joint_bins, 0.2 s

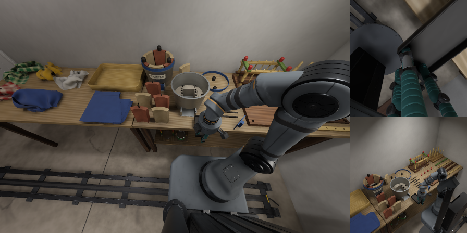R joints 58 -109 5 141 -12 40 -48, 285 32 47, 1 -1 -100, 100 0 1, 40. Torso joints 595. Base. Camera 9 172 675, 54 3 -84, 6 -100 0

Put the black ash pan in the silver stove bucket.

114 117 142 111 127 131 153 62 127 128 128 128
